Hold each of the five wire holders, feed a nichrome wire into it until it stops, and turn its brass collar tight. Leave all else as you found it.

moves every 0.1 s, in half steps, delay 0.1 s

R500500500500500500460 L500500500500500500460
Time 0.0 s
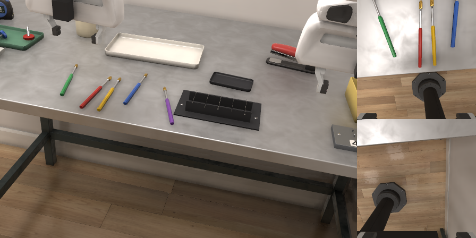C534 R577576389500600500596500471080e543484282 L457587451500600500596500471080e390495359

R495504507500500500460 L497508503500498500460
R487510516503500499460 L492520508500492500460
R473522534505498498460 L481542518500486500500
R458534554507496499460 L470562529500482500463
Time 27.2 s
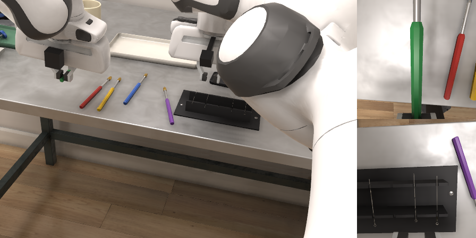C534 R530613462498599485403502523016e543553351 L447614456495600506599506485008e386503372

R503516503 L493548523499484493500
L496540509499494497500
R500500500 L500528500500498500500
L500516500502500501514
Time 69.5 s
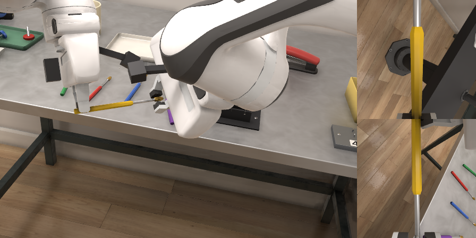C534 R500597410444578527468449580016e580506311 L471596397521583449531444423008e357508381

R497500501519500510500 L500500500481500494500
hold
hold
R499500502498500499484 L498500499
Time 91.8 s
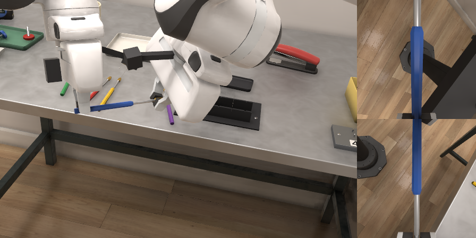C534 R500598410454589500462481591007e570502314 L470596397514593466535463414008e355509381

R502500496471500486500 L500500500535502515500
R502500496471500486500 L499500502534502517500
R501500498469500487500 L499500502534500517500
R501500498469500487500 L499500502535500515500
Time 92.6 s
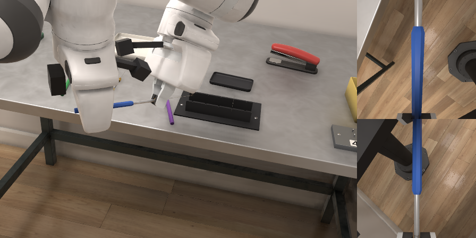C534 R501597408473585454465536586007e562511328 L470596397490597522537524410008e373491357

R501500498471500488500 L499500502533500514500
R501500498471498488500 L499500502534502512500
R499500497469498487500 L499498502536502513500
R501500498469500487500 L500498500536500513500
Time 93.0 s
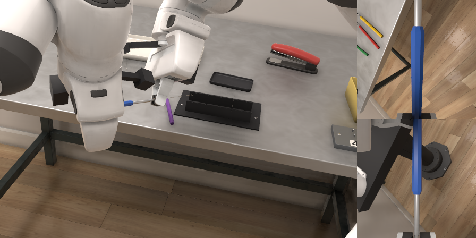C534 R501597408480576438469555577007e556521337 L470596398481588544533548419008e382488348

R501500498469500487500 L500500500536500513500
R499500497472500488510 L500500500532502511500
R501502498481500494509 L500500500518502508500
hold
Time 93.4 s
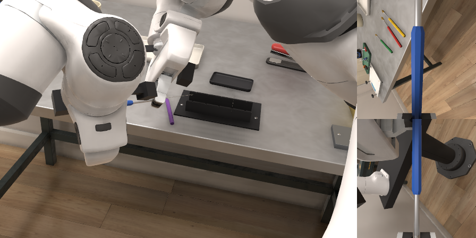C534 R501597408487560421476576561007e548533345 L470596398472569567526573436008e388490350

hold
L500500500501500498500
hold
R500500500504500502500 L500502500498500499500
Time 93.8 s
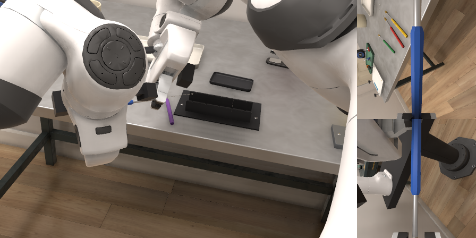C534 R501597407488558420476577559016e547536346 L470595398472568568526573437008e388490350

R497502501515500506500 L501502498485500494500
R499502502528500512500 L501500498472500488500e478490491
R499500502536500513500 L500500500467500486500
R500500504536500513500 L500502500465500485500
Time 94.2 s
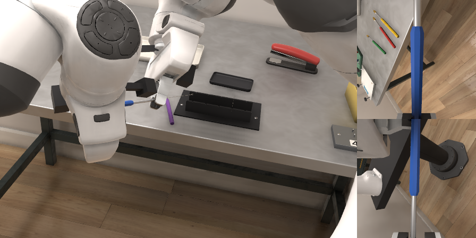C534 R501597408484568429471566569016e551529343 L470595398476578558530562428008e386489349

R499500502535500515500 L500500500465500485500
R499500502535502515500 L500500500465498485500
R500500504535502515500 L500502500465498485500e470504529
R498500504535502515500 L500502500465500485500
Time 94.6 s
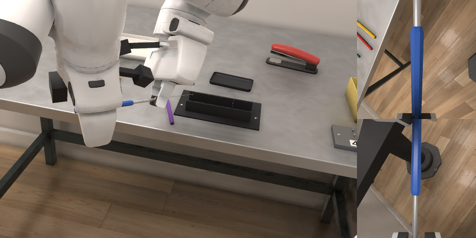C534 R501598408476582448465542584016e558516333 L470596397486593535535537414008e381488348

R498500504535502515500 L500500500465500485500
R499498502535502515500 L501500498466500488500
R500500504535500515500 L500502500466500488500
R500500504535500515500 L500500500465498485500
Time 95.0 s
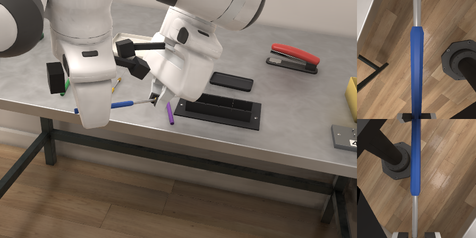C534 R500598409468589468462519591016e563507323 L470596397495599512537513408008e372491358

R498500504535502515500 L500500500465498485500
R499500502535502515500e525486467 L500500500467500486500
R501500503535500515500 L500500500467500486500
R500498504535500515500 L501500498467500486500
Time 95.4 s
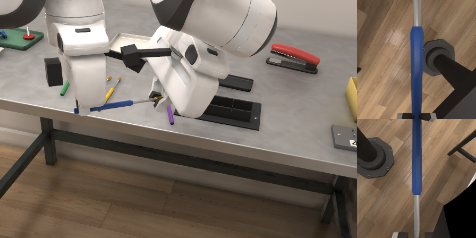C534 R500598410457590496462486591016e567502315 L470596397507598483537481409008e363499371

R498498504533500514500 L500502500466500488500
R499500502532500516500 L500500500464500487500
R498500504532500516500 L501500498465500485500e468558545
R497500503533500514500 L500500500467500486500e469558541
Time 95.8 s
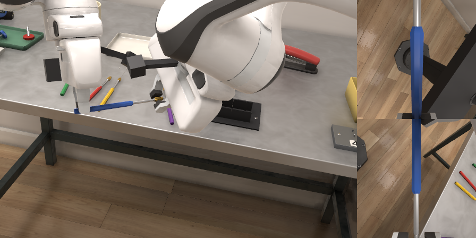C534 R500597410447583519465458584016e574502311 L470596397517589457533454418008e355509381

R497500503533500514500 L500500500466500488500e476556537
R499500502531500515500 L503500499468500489500
R499500502518500510500 L501500498482500492500
hold
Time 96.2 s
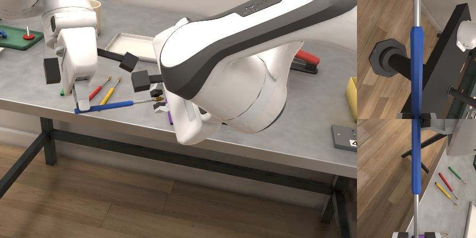C534 R500597411439570537470436571016e583509311 L471596397525574437528433432008e350522390

hold
R500502500500502500484 L502500501500500500500
hold
hold
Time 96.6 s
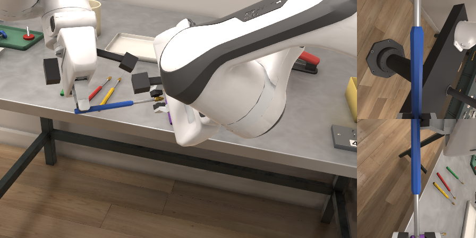C534 R499597411439570538471436571016e584510312 L471596397526573437527432432008e349523390

R502500501
hold
hold
R500500500498500499500 L500500500502500501500
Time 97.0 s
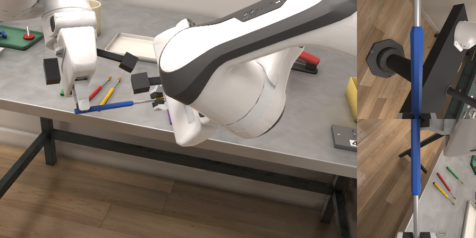C534 R499597411439570538471436571007e584510312 L471596397526573437527432432008e349523390

R500502500487500495500 L500500500515500506500
R501502498474500489500 L497500501529500512500
R502500496469500487500 L498498499535500515500
R503500497471500488500 L499500502535500515500
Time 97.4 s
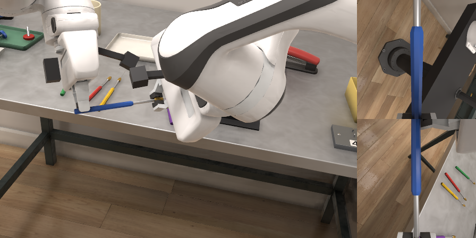C534 R499597411443577528468448579007e580506311 L470596397521583449532445423008e351517387

R503502499471500488500 L499502502535500515500
R502500496469500487500 L500500500535502515500
R503498499469500485500 L499500502535502515500
R502500496471500486500 L500500500534500517500
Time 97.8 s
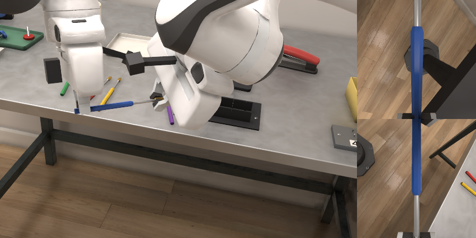C534 R500598410451587507463472589007e572502312 L471596397511596474536471411008e358504377

R501500498471500486500 L497500501534500517500e538460451
R501500498471500488500 L499500502535500515500
R501500498471500488500 L499500502535500515500
R504500495471500488500 L500500500535500515500
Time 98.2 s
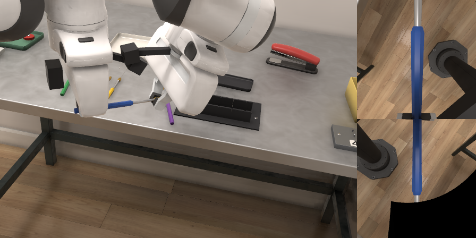C534 R500598410460591486462497592007e566503316 L470596398500600501539501408008e367495365

R502500496471500486500 L497500501535500515500
R501500498471500486500 L497500501532500516500
R502500496469500487500 L499500502532500516500
R503500497469500487500 L499500502535500515500
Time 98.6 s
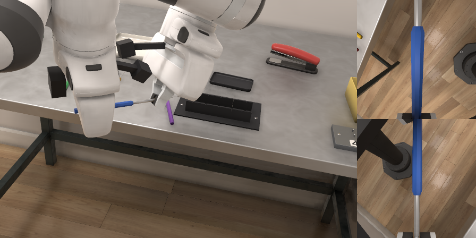C534 R500598409469588465463523590007e563507324 L470596398488595528537530412008e377489352

R501500498471500488500 L497500501536502513500
R501500498471500488500 L499498502535502515500
R501500498469500487500 L500500500533500514500
R501500498469500487500 L500500500534500512500
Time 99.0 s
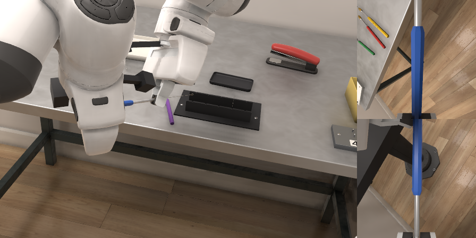C534 R501597408476582447466544583007e559515333 L470595398479584550532554422008e384488347

R501500498471500488500 L500500500536502513500
R501500498470500489500 L500500500535502515500
R501500498468500489500 L500500500533500514500
R499500497471500488510 L498500499531500513500
